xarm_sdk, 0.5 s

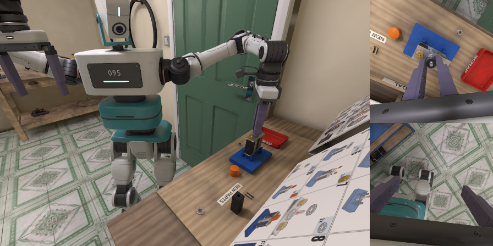R 304 -165 1158, 0 0 -100, 0 -100 0, 128. L 246 533 995, 0 0 -100, -98 18 0, 21. Camera 784 307 1309, -88 -6 -48, -5 100 -2
right.set_servo_cartesian([304.1, -165.4, 1157.8, -179.8, 0.2, -0.1])
right.set_gripper_position(850)
left.set_servo_cartesian([246.4, 532.7, 994.9, 179.9, 0.0, -100.6])
left.set_gripper_position(136)

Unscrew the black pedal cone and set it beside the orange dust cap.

right.set_servo_cartesian([304.2, -165.4, 1157.7, -179.8, 0.2, -0.1])
left.set_servo_cartesian([246.3, 532.7, 995.0, 179.9, 0.0, -39.4])
left.set_gripper_position(236)
